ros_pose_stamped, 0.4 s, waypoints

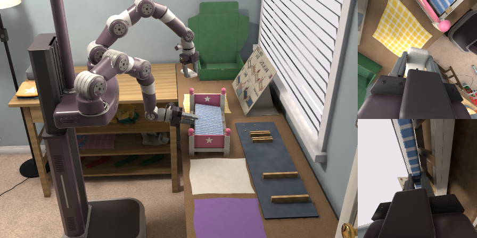R 522 46 849, 98 -12 -17, -17 3 -98, 21. L 529 315 989, 9 4 -99, -89 -45 -10, 52. Base. Camera 316 -1703 1876, 6 86 -50, 100 -8 -2
right_pose: {position: {x: 0.5218, y: 0.0457, z: 0.8491}, orientation: {x: -0.505, y: 0.576, z: -0.481, w: 0.427}}
right_gripper: {position: 0.0211}
left_pose: {position: {x: 0.5293, y: 0.3147, z: 0.9891}, orientation: {x: -0.852, y: 0.521, z: -0.028, w: 0.043}}
left_gripper: {position: 0.0523}
base: {forward: 0.0000, left: 0.0000, turn_left: 0.000}

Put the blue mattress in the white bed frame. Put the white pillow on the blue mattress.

right_pose: {position: {x: 0.5219, y: 0.0458, z: 0.8408}, orientation: {x: -0.506, y: 0.576, z: -0.479, w: 0.427}}
right_gripper: {position: 0.0122}
left_pose: {position: {x: 0.5292, y: 0.3147, z: 0.9891}, orientation: {x: -0.852, y: 0.521, z: -0.028, w: 0.044}}
left_gripper: {position: 0.0430}
